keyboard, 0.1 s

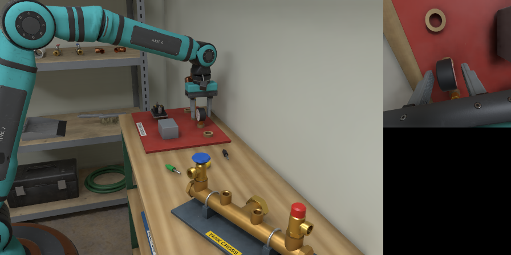R 35 431 1163, 0 100 0, -96 0 -28, 50. Camera 494, 0 39 92, 100 0 0

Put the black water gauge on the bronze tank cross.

> f1 q1 x39
